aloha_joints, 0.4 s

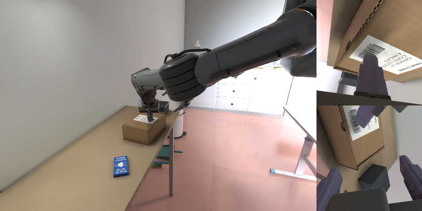R joints 46 32 -78 112 -1 -78 -10, 535 -46 177, 79 4 -62, 62 3 79, 94. L joints 65 23 -81 68 -48 -2 57, 618 23 108, 23 -54 -81, 92 39 0, 0. Torso joints 464. Base. Camera 203 738 478, 43 -83 -35, -89 -45 -2
[1.139, 0.408, -1.408, 1.181, -0.846, -0.036, 0.993, 0.00, 0.798, 0.556, -1.370, 1.958, -0.019, -1.357, -0.182, 1.00, 0.464, 0.000, 0.000, 0.000]

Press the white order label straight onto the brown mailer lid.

[1.128, 0.408, -1.407, 1.177, -0.839, -0.033, 0.984, 0.00, 0.799, 0.555, -1.372, 1.958, -0.017, -1.358, -0.181, 1.00, 0.464, 0.000, 0.000, 0.000]
